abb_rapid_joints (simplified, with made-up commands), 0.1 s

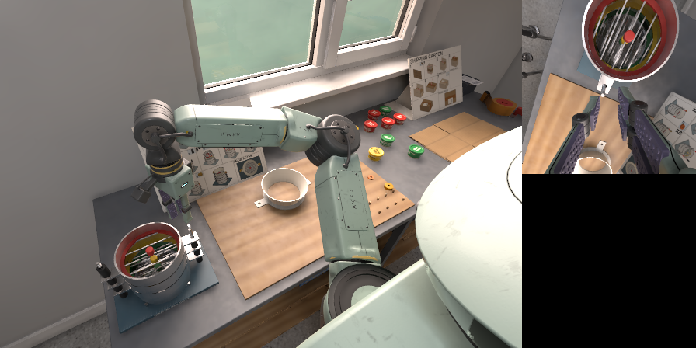R joints 33 112 -70 105 -63 102 -37, 622 183 231, 1 1 -100, 90 43 1, 25. Torso joints 602. Base. Camera 180 211 736, 64 -35 -69, -48 -88 0
MoveAbsJ [33.4,111.8,-70.0,105.0,-63.4,101.6,-36.9], v10, fine, tool0;
g_MoveTo 24.9;
Set_torso [602.4];
Set_base [0.0,0.0,0.0];

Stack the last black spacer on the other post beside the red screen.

MoveAbsJ [41.7,109.7,-68.3,108.7,-63.8,102.9,-39.7], v400, fine, tool0;
